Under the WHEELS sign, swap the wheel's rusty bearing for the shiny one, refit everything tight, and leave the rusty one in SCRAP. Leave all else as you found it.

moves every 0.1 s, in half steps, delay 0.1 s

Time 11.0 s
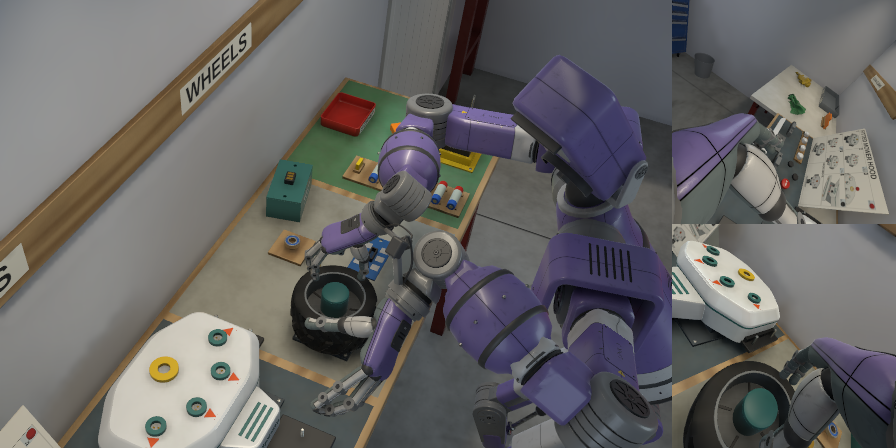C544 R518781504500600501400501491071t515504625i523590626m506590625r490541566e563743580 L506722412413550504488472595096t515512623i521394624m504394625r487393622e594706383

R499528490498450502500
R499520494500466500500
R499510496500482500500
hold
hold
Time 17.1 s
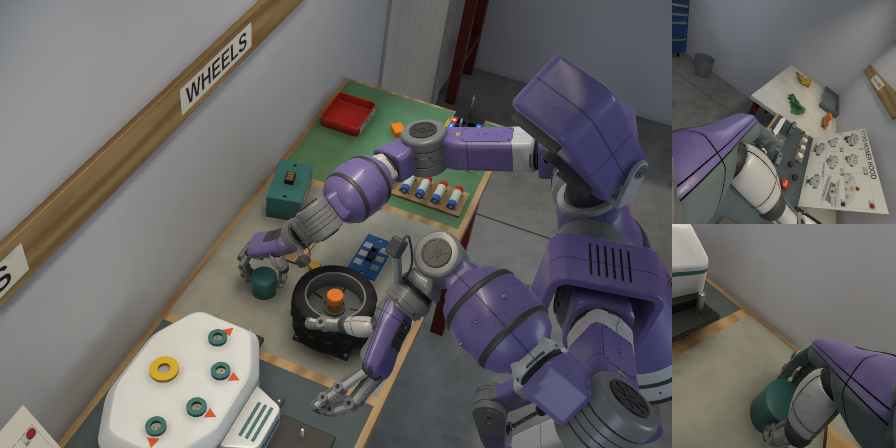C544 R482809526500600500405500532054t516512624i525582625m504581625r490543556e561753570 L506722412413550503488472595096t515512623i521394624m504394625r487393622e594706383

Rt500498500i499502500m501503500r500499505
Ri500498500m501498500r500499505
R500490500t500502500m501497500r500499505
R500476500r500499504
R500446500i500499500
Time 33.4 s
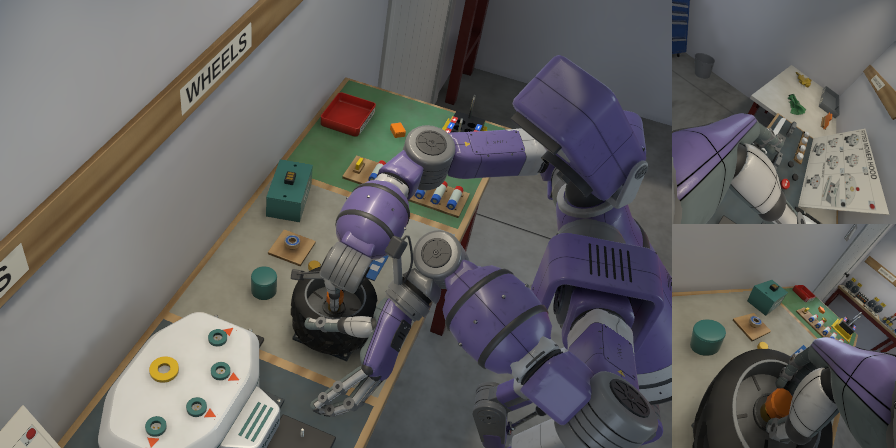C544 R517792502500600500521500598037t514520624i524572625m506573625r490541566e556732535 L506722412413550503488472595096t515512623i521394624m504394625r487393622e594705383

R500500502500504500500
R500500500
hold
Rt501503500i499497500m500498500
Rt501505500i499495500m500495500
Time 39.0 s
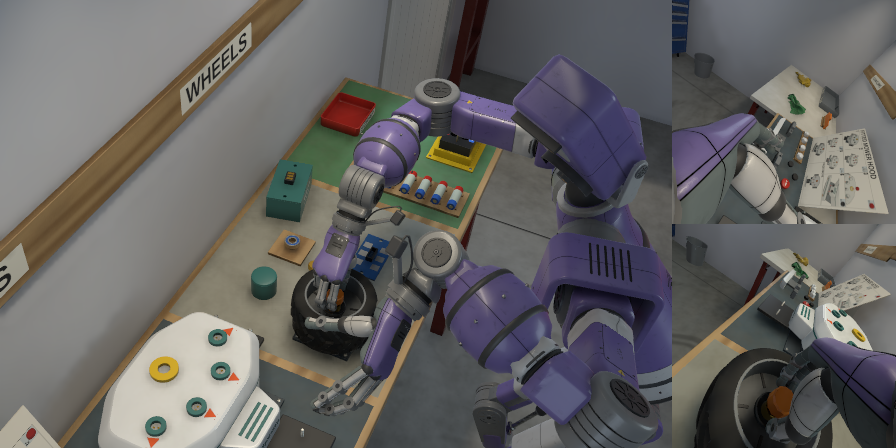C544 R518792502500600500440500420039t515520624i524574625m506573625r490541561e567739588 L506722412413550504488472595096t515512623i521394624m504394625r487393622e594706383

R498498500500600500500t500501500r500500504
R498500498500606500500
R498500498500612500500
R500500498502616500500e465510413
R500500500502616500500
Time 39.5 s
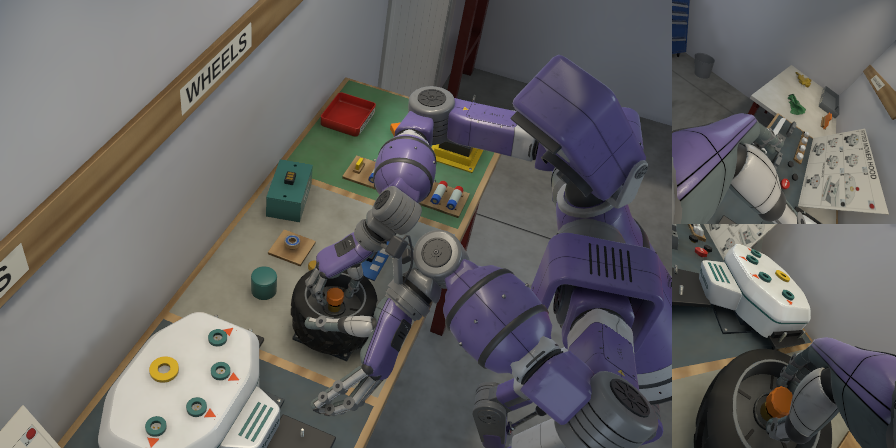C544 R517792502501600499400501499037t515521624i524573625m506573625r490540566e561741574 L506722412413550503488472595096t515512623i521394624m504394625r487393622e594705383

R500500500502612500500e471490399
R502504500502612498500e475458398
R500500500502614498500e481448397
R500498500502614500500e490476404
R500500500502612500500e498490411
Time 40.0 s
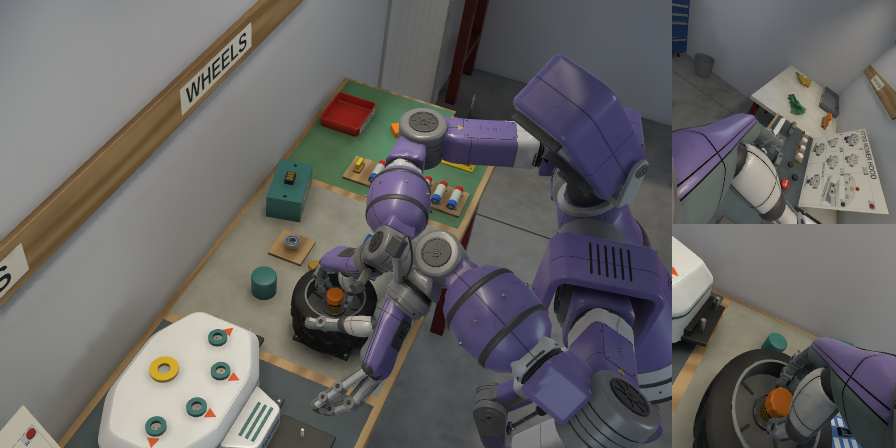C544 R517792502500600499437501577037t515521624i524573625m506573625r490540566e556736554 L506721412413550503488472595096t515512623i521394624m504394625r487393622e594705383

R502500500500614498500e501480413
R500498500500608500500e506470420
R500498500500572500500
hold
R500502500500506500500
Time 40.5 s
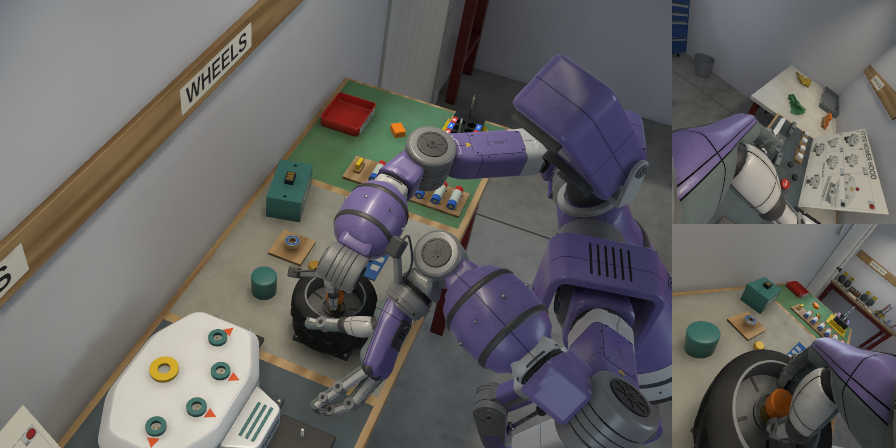C544 R517792502500600500523500597037t515521624i524573625m506573625r490540566e556732535 L506722412413550503488472595096t515512623i521394624m504394625r487393622e594705383

hold
R500500500
Rt500502500i500498500m500498500
R500500500500498500500t500505500i500495500m500495500
Rt500505500
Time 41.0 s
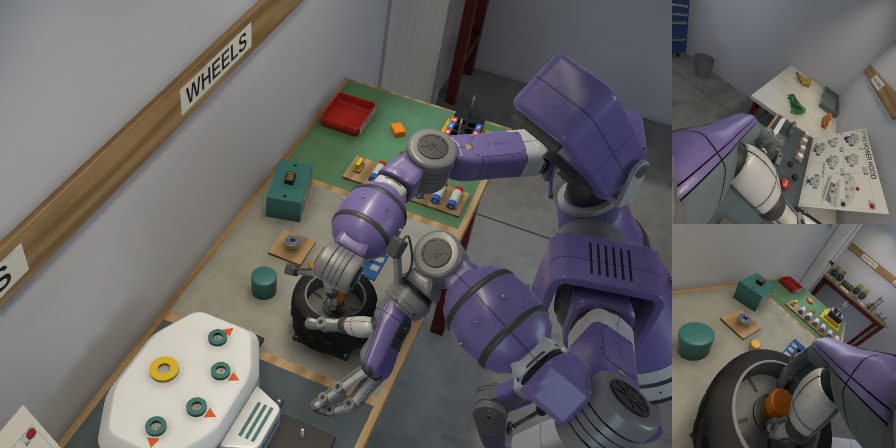C544 R517792502500600500523500597034t515522625i524571625m506571625r490540566e556732535 L506722412413550503488472595096t515512623i521394624m504394625r487393622e594705383

R500500500500498500500t501500500i500495500m500495500
R500500502500498500500t500499500i500495500m500495500
R500500502500498500500i500495500m500495500
R500500500500496500500t500507499i500499500m500499500
R500500498500492500500t501516497i499497499m500497498r500500498
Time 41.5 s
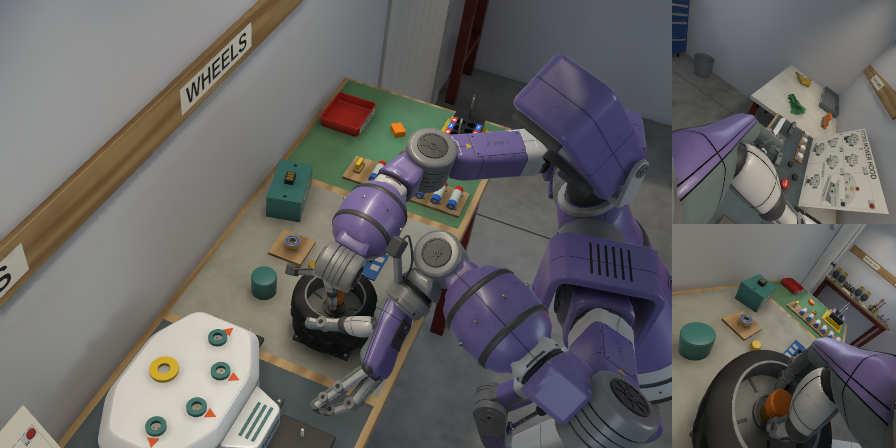C544 R518792503500600500521500598029t515522625i524566626m506565626r490540566e556732535 L506722412413550503488472595096t515512623i521394624m504394625r487393622e594705383

R500500500500486500500t502522494i499493497m500494496r500500497
R500500502500468500500t502521494i499491497m500492496r500500497
R500500502500444500500t502521494i499489497m500490497r500500497e495496538
R500500502500414500500r500500497e494500560
R498500502500392500500t501521494m500491497r500500497e497506582
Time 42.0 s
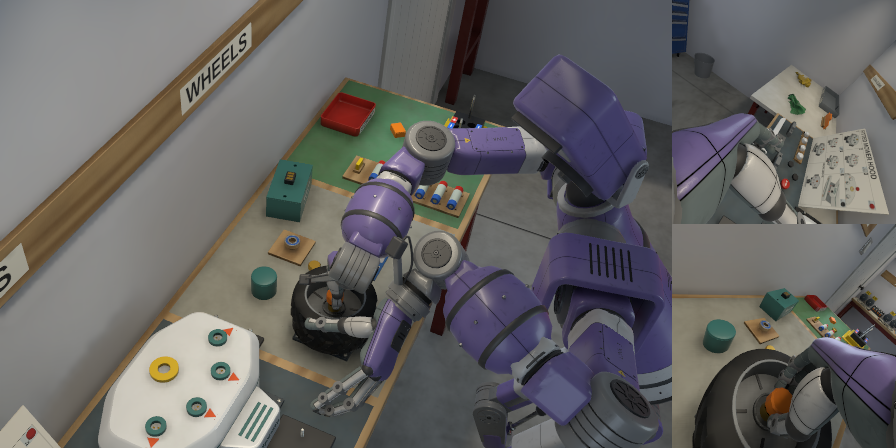C544 R518792502500600500483500598026t516525624i524567625m506565625r490540561e555731542 L506722412413550504488472595096t515512623i521394624m504394625r487393622e594706383

R498498500500380500500r500500497
R498500500500376500500e508472594
R500500500500376500500r500501498
R500500500500378500500
R500500498498380498500
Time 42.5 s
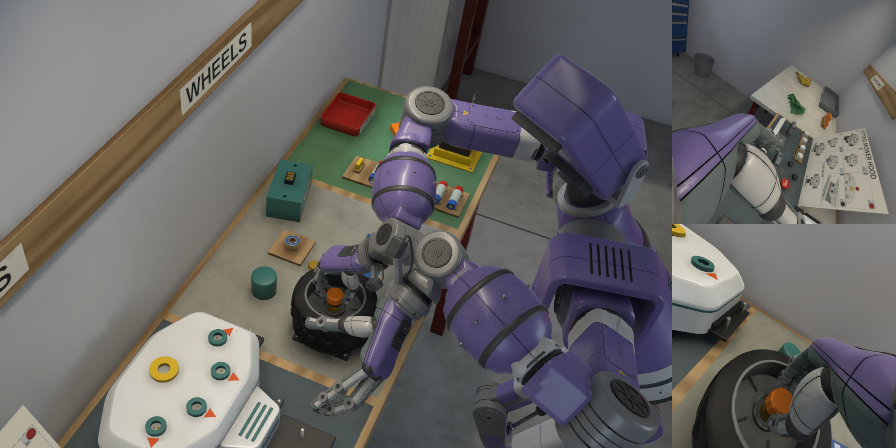C544 R517792502500600500405500531026t515525624i524566625m506566625r490541558e558727567 L506722412413550504488472595096t515512623i521394624m504394625r487393622e594705383

R502500498498380498500r500501499
R502500498498384500500e534496581
R502500498498394500500
R502500498500404498500m499490496r500501499
R502500500498414498500
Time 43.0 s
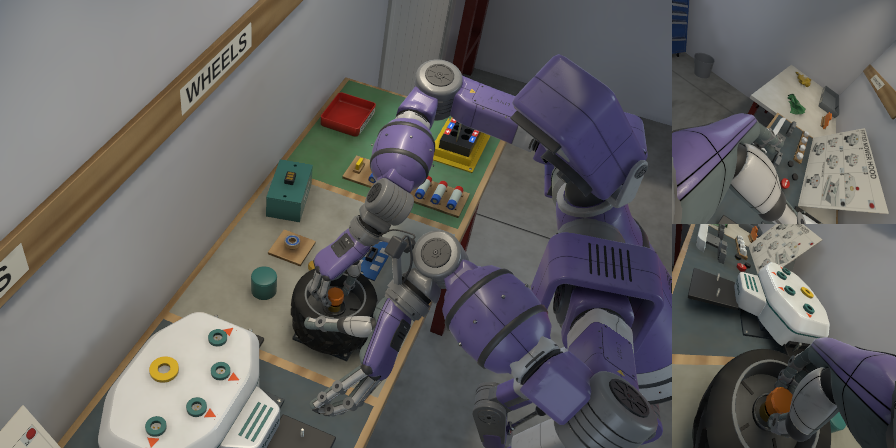C544 R517792502500600501416500446026t515526624i524567625m506566625r490542557e564726583 L505722412413550504488472595096t515512623i521394624m504394625r487393622e594705383

R502500500498420498500
R502500500498422498500
R502500498500422498500t503519495m500489496e493562491
R502500498500418498500e489590478
R502500500498414498500e483588457
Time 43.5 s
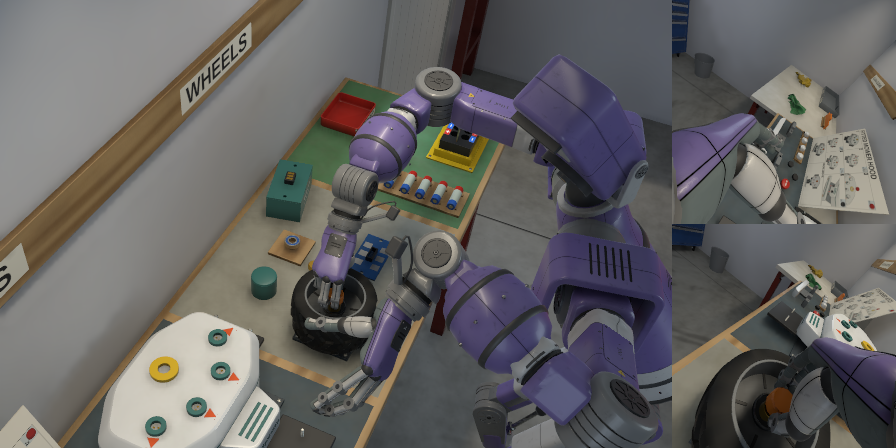C544 R517792502499600501471501404026t515526624i524567625m506566625r490543556e565732586 L506722412413550503488472595096t515512623i521394624m504394625r487393622e594705383

R502500500500398498500
R502500500500398498500
R504500499500434498500
hold
hold
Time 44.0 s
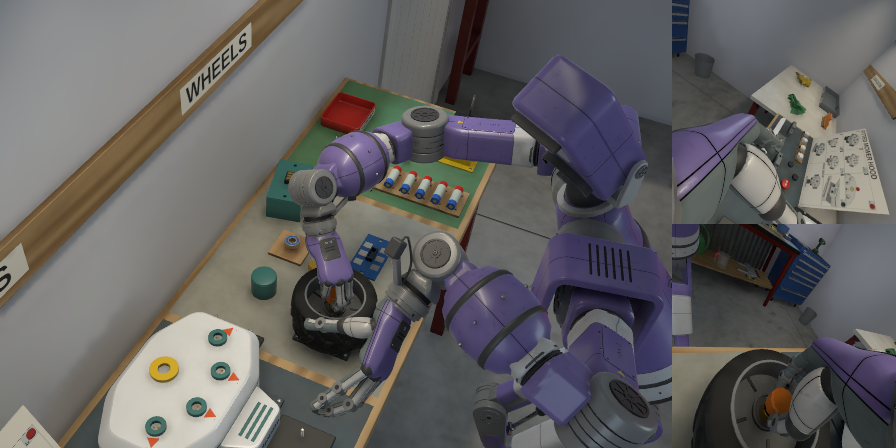C544 R517792502500600500540500408026t515525625i524567625m506566625r490543556e560744570 L505722412413550503488472595096t515512623i521394624m504394625r487393622e594705383

hold
R502500500500500500500
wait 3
Rt501515496i499492498m500493497
R502500500502506500500t500505499i499497499m500498499
R502500502502524500500t500499500i500501500m500501500
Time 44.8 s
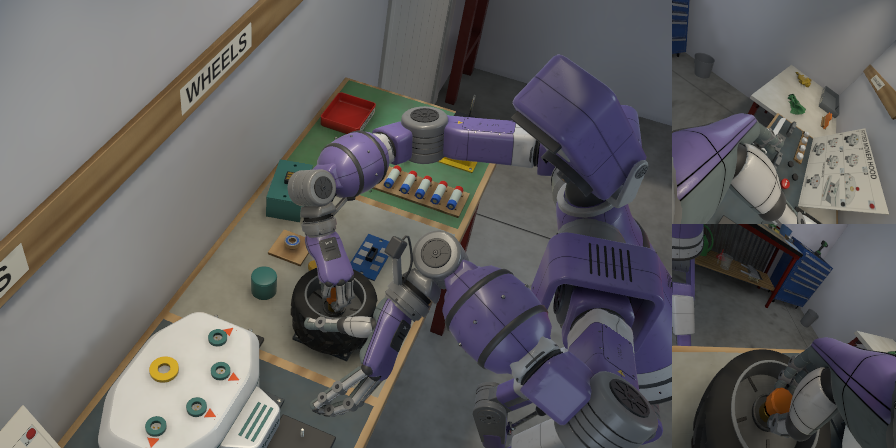C544 R517792502500600500539500408027t514524624i524567625m506566625r490543556e560744570 L505722412413550503488472595096t515512623i521394624m504394625r487393622e594705383

R502500502500548500500i500502500m500501500
R502500502500576500500t501499500i500502500m500501500
R500500502500594500500t501498500i500502500m500501500e529480570
R500500500500600500500t501496500i500504500m500504500r500499502
R500498500498598502500t500497500m500505500r500499505
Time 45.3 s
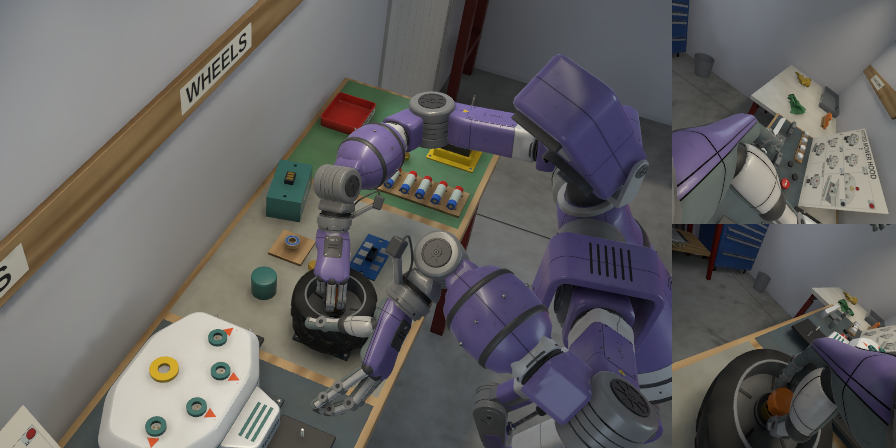C544 R517792503501600501477501403034t515521625i524571625m506571626r490543556e565741584 L506721412413550504488472595096t515512623i521394624m504394625r487393622e594705383

R502500498498594502500t500499500m500504499r500499505e512476528
R500498498498590502500m500501500r500499506
R500500498498592500500r500499505
R498498498500598500500r500499504
R498500500500606500500
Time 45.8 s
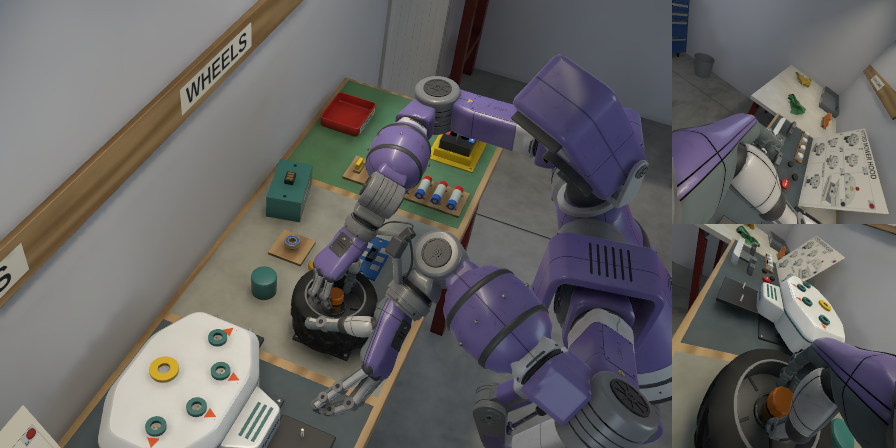C544 R518792502501600500413501451038t515520625i524573625m506574626r490541565e565739585 L506722412413550503488472595096t515512623i521394624m504394625r487393622e594705383

R498498500500612500500
R500500500500614500500e465510413
R500500498502614500500
R500500498502614500500e471500397
R502502498502614498500e475472396
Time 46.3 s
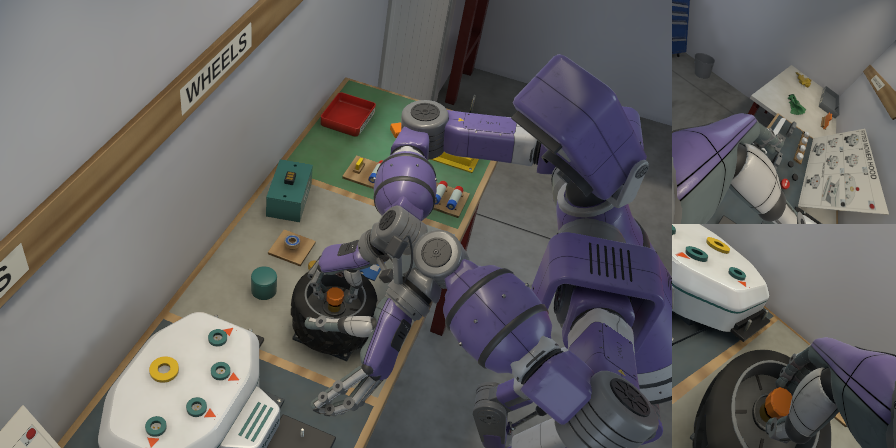C544 R517792502500600499411501545038t515520625i524573625m506573626r490540566e558741565 L506722412413550503488472595096t515512623i521394624m504394625r487393622e594705383

R502500500502616500500e483466401
R500498500502616500500e491480402
R500500500502614498500e498476409
R500502500500612498500e502462411
R500500500500608500500e506466422
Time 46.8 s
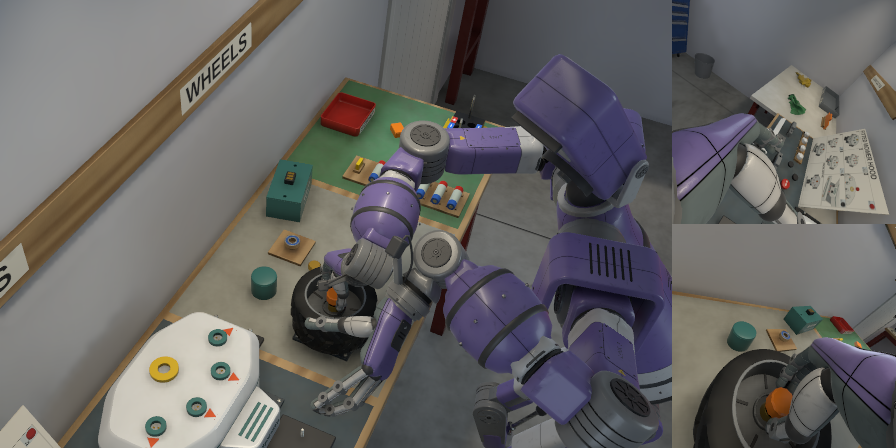C544 R517792502501600500491500600038t515520625i524573625m506573626r490540566e555733541 L506722412413550503488472595096t515512623i521394624m504394625r487393622e594705383

R500496500500572502500
hold
hold
hold
Rt500503500i500498500m500497500
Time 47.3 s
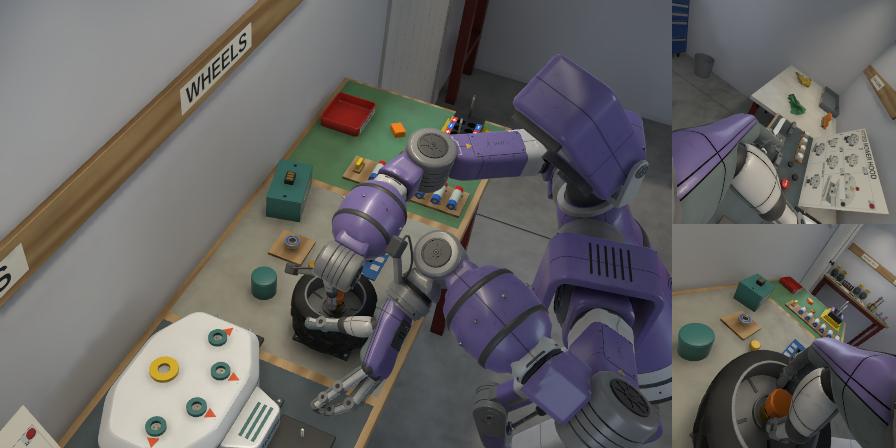C544 R517792502500600500523500597038t515520625i524573625m506573626r490540566e556732535 L506722412413550503488472595096t515512623i521394624m504394625r487393622e594705383

Rt500506500i500495500m500494500
R500500500500498500500i500495500
Rt500500499i500495500m501494500
R500500502500498500500t500499500i500495500m501494500
R500502502500496500500t500503500i500499500m500499500
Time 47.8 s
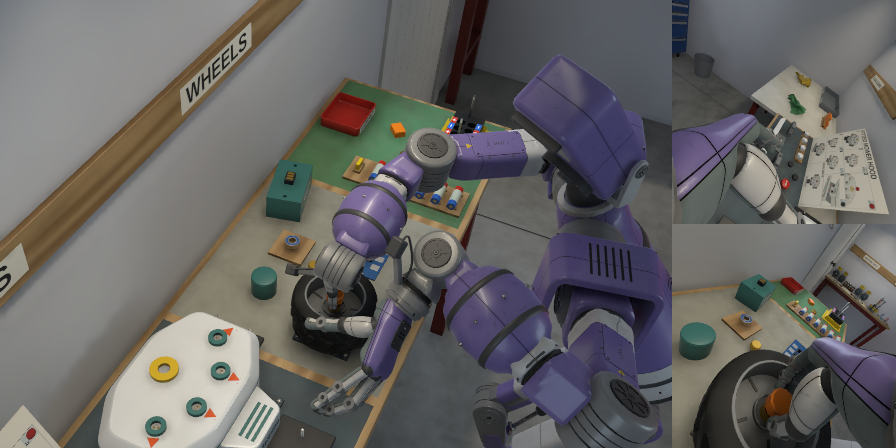C544 R518792503500600500522500598030t515522624i524566626m507566626r490540566e556732535 L506722412413550503488472595096t515512623i521394624m504394625r487393622e594705383

R500502500500492500500t501512498i499498499m499498498r500500499
R500500498500484500500t501520495i499495498m499495497r500500497
R500500500500464500500t502523493i499491497m500491496
R500500502500440500500t501521494r500500497e495500538
R500500502500412500500t501517496m500492498r500500497e494502558
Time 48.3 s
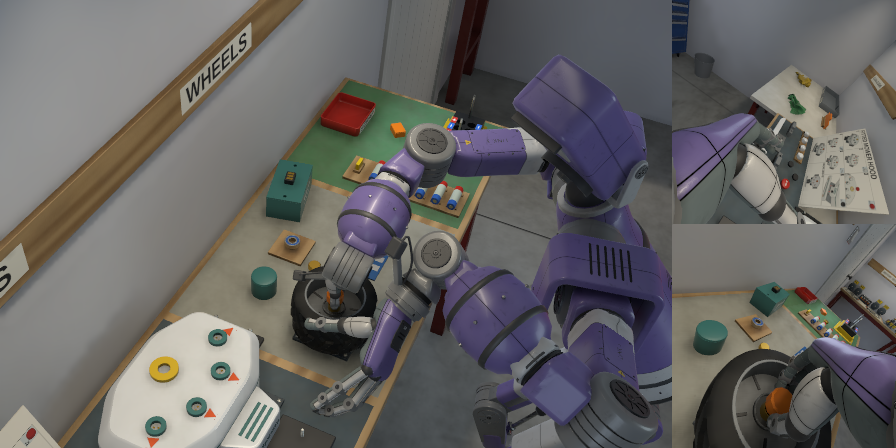C544 R518792502500600500497500600026t516525624i524567625m506566625r490540563e556731539 L506722412413550504488472595096t515512623i521394624m504394625r487393622e594705383

R498500502500390500500t501520495m500492497e497506580
R498500500500380500500i498490498m500491497r500500497e502506593
R500500500500378500500t501521494
R500500500500378500500r500501497
R500500500500378500500
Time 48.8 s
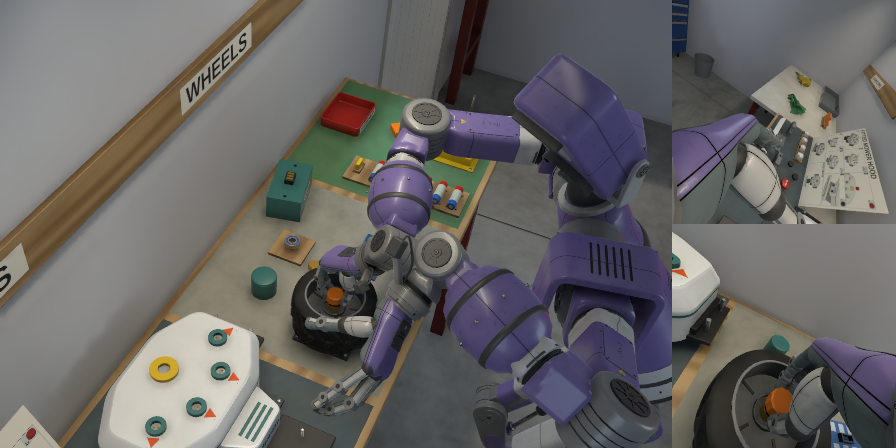C544 R517792502500600500413500550026t516525624i524567626m506566625r490541558e557730562 L506722412413550504488472595096t515512623i521394624m504394625r487393622e594705382

R500500498500376498500
R502500498500378498500r500501499e535492599
R502500498498386498500
R502500498498392498500e529490558
R502500498498402498500
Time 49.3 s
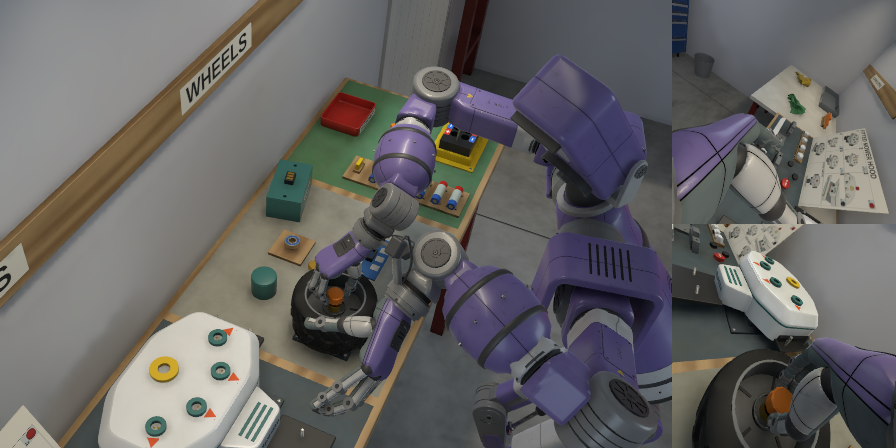C544 R517792502500600501413501451026t516526624i524567626m506567626r490542556e564729584 L505722412413550504488472595096t515512623i521394624m504394625r487393622e594705383

R502500498498412500500
R502500498498420498500
R502500498498422498500
R502500498500418498500e492568485
R502500498500416498500e488592468
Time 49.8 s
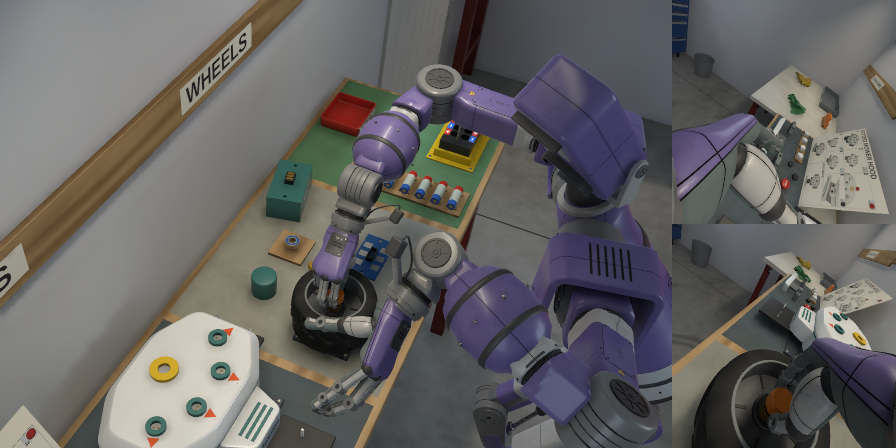C544 R517791502499600500468500405026t515526624i524567626m506567626r490542556e565735586 L506722412413550503488472595096t515512623i521394624m504394625r487393622e594705383

R502500500500404498500
R502500500500390498500
R502500498500408500500
R504500499500452500500
hold
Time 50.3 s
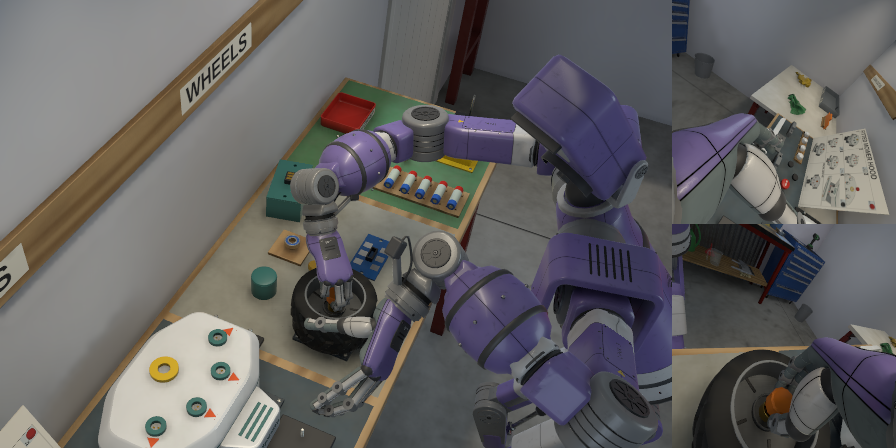C544 R517791502500600499539499408026t515525624i524567626m506566625r490542556e560745571 L505722412413550503488472595096t515512623i521394624m504394625r487393622e594705383

hold
R502500500500500500500
hold
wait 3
R502500500502502500500t501511497i500494498m500495498
R502500500502508500500t500501500i500499500m500499500
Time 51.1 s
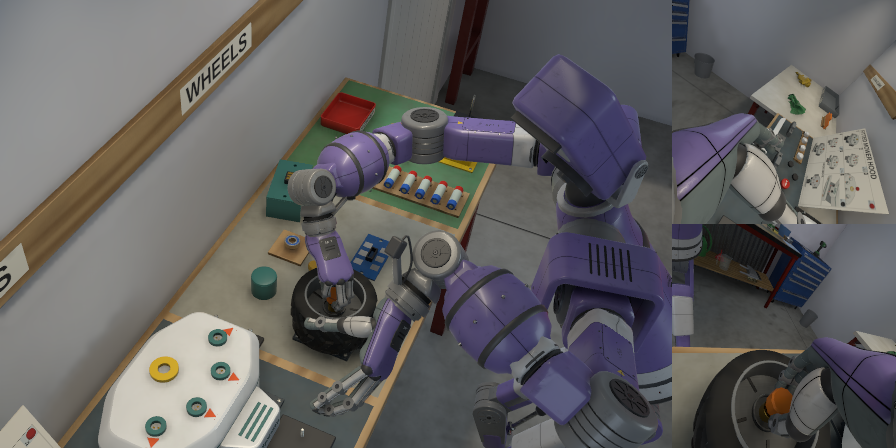C544 R517791502500600499540499408026t514525624i524567626m506566625r490542556e560745570 L505722412413550503488472595096t515512623i521394624m504394625r487393622e594705383

R502500500502524500500t500499500i500501500m500501500
R502500502502546500500t500499500i500502500m500502500
R500500502502574500500t501499500i500503500m500502500
R500500502502594502500t501498500i500503500m500502500e529480572
R500500500500600502500i500505500m500505499r500499503
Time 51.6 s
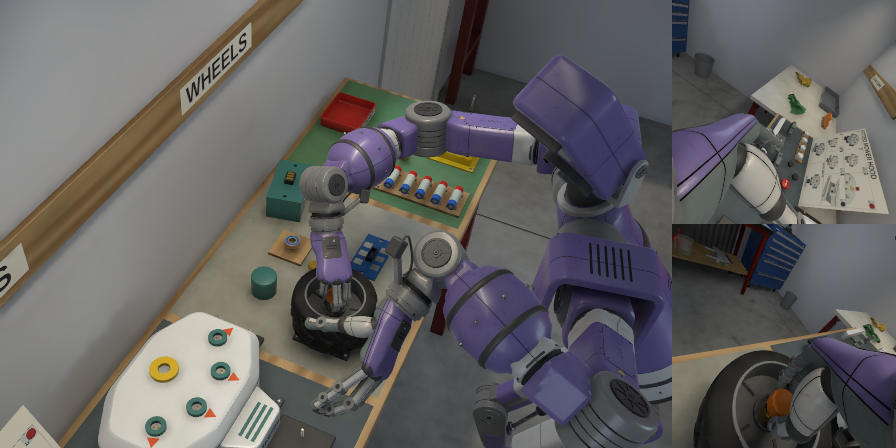C544 R517792502501600501502501400032t514522624i524569626m506569626r490542556e564744582 L506722412413550504488472595096t515512623i521394624m504394625r487393622e594705383

R500498500498594502500i500503500r500499505
R500498500498592502500m500502500r500498506e513478526
R500500500498590500500r500499506
R500500500498592500500
R500500498500600500500r500500503
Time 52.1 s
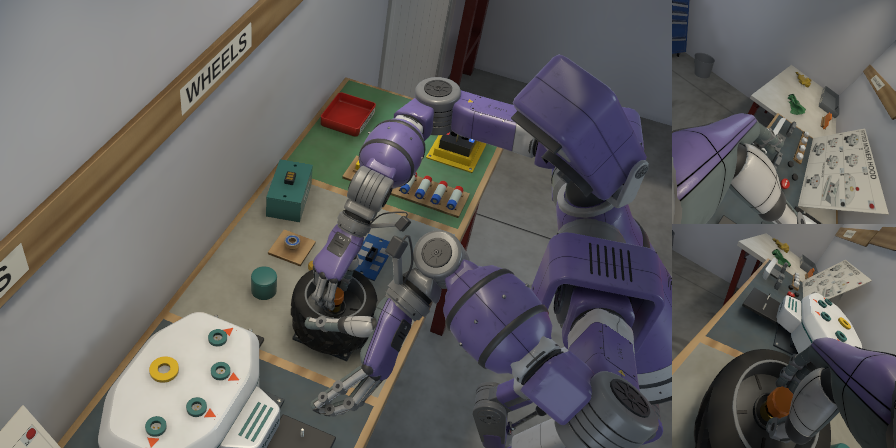C544 R518792503500600501434501425037t514521624i524573626m507574625r490540563e567739588 L506722412413550503488472595096t515512623i521394624m504394625r487393622e594705383

R500500498500608500500
R498500498500614500500
R498498500500614500500e465510413
R498500500502614500500
R500500500502614500500e471490397
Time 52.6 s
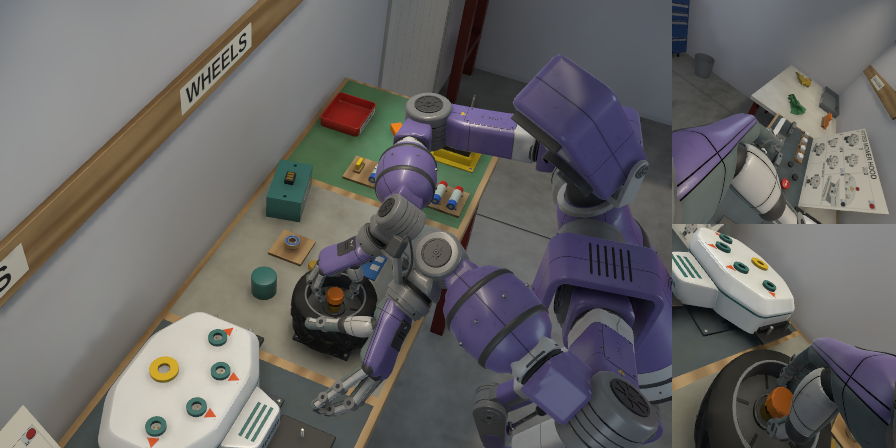C544 R517791502500600499402501518037t515521624i524573626m507573626r490540566e559742570 L506722412413550503488472595096t515512623i521394624m504394625r487393622e594705383

R502502498502614498500e475458398
R500498500502614500500e481448397
R500500500502612498500e490478406
R500498500502612500500e498484411
R502502500502612498500e503476414
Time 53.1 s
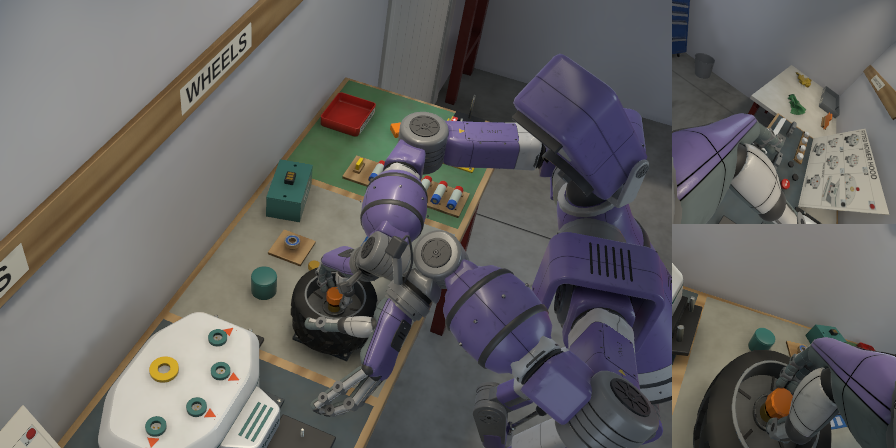C544 R517792502500600499462501592037t515521624i524573626m507573626r490540566e555735545 L506722412413550503488472595096t515512623i521394624m504394625r487393622e594705383

R500498500502608500500e508470420
R500498500500574500500
Re503492480
hold
hold
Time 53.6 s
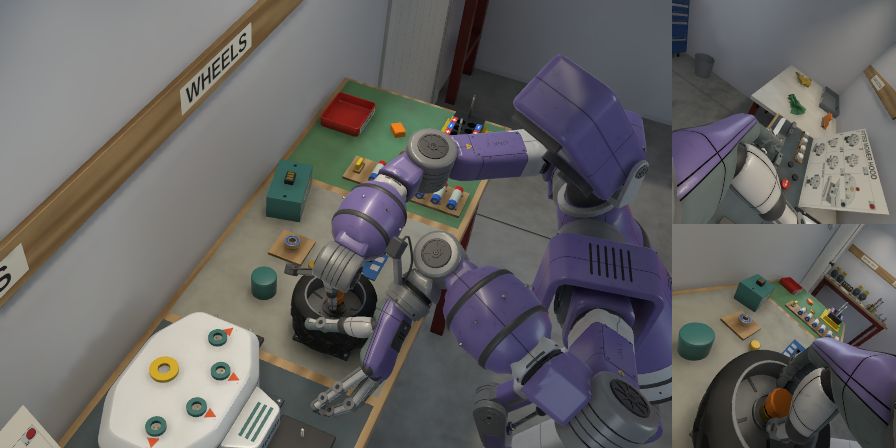C544 R517791502500600500523500597037t515521624i524573626m507573626r490540566e556731534 L506722412413550503488472595096t515512623i521394624m504394625r487393622e594705383

Rt500502500i500496500m500497500
Rt500505500i500494500m500494500
Ri500494500
R500502500500498500500t501500500i500493500m500494500
Ri500493500m500494500
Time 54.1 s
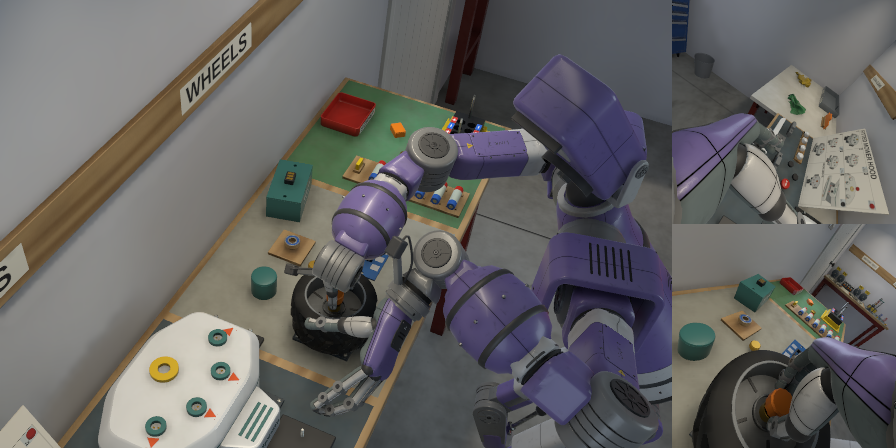C544 R517791502500600500522500597030t515523625i524567626m507568626r490540566e556731534 L506722412413550503488472595096t515512623i521394624m504394625r487393622e594705383

R500500500500496500500t501504499i499497499m500498499
R500500500500492500500t501514497i499495498m500496498r500500498
R500502498500484500500t501521495i498492497m499494497r500500497e498504512
R500500500500464500500t501522494i499490496m499492496r500500497
R500500500500440500500i499489496m500491496r500500497e496500542
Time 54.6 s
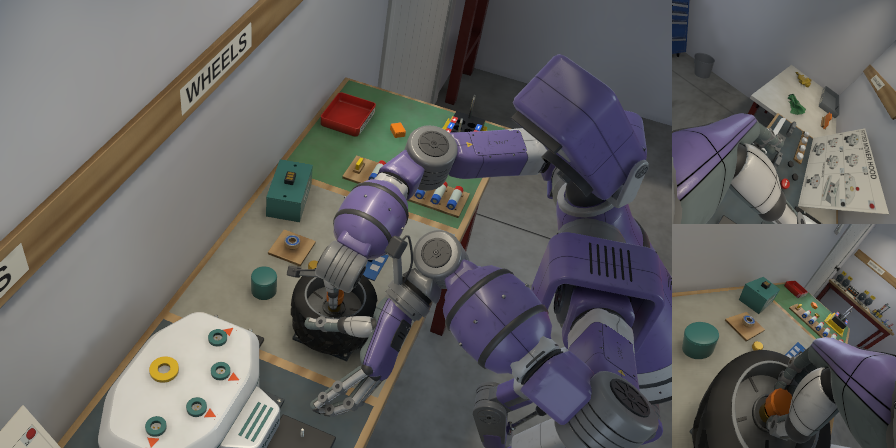C544 R517791502500600500516500599027t515524624i524566626m506566625r490540564e556731536 L506722412413550503488472595096t515512623i521394624m504394625r487393622e594705383

R500500500500412500500m500491497r500500497e496500562
R500500500498392500500i498489497r500500497e497504582
R500500500500378500500r500500497e501506597
R500500500500378500500
R500500500500376500500r500501498
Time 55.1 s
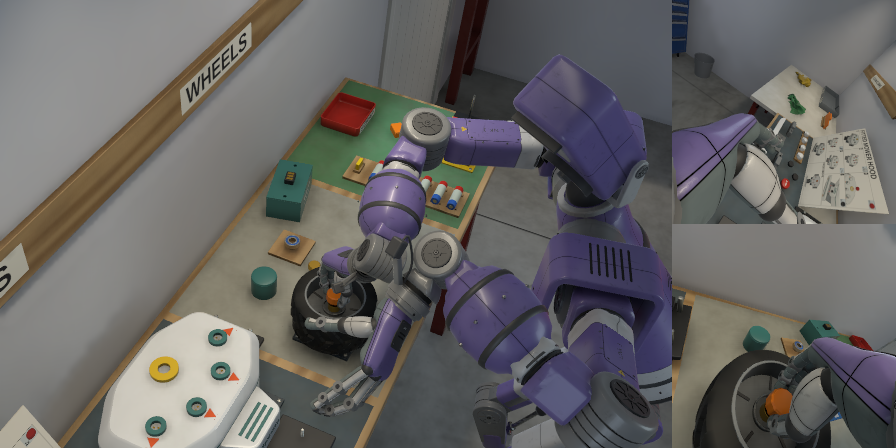C544 R517792502500600500433500574026t515525624i524566625m506566625r490540559e556731557 L506722412413550504488472595096t515512623i521394624m504394625r487393622e594705383

R502500500500380500500
R502500500500378500500
R502500500500378498500t500520495r500501498e536490597
R502500500498384498500
R502500500498394498500
